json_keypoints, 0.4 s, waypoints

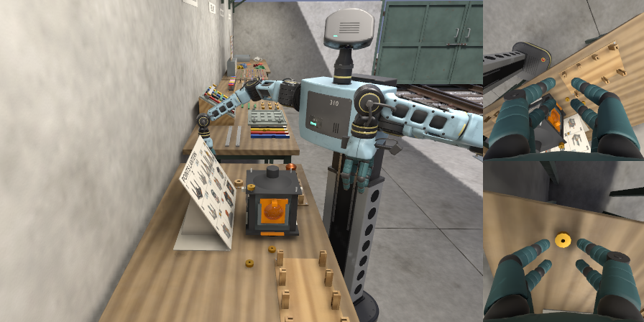R 276 -627 28, 4 7 -100, -90 44 0, 38, tips 18 -27 131, 19 27 131, -19 27 131, -19 -27 131. L 325 291 296, 0 0 -100, 93 37 0, 22, tips 19 19 131, 19 -19 131, -19 -19 131, -19 19 131. Base. Camera 998 726 676, -53 -75 -39, -82 58 0
{"right": {"points": [272.1, -636.0, 147.6, 302.5, -639.8, 28.0, 250.4, -614.6, 28.0], "thumb": [18.2, -27.0, 130.7], "index": [18.6, 27.1, 130.7], "middle": [-18.6, 27.2, 131.0], "ring": [-18.6, -27.0, 131.0]}, "left": {"points": [325.3, 291.1, 416.2, 344.2, 299.1, 296.1, 305.6, 283.5, 296.3], "thumb": [18.5, 18.6, 131.4], "index": [18.6, -19.2, 130.8], "middle": [-18.6, -19.3, 131.1], "ring": [-18.6, 19.1, 130.9]}, "base": [0.0, 0.0, 0.000]}

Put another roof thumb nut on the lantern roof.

{"right": {"points": [273.1, -634.2, 144.8, 303.4, -638.0, 25.3, 251.7, -612.9, 25.2], "thumb": [18.2, -26.8, 130.6], "index": [18.6, 26.8, 130.7], "middle": [-18.6, 25.5, 130.5], "ring": [-18.6, -25.6, 131.0]}, "left": {"points": [325.0, 292.1, 416.0, 344.1, 300.0, 296.0, 305.1, 284.3, 296.1], "thumb": [18.5, 18.5, 131.4], "index": [18.6, -19.2, 130.9], "middle": [-18.6, -19.6, 131.1], "ring": [-18.6, 19.8, 130.9]}, "base": [0.1, -0.6, 0.001]}
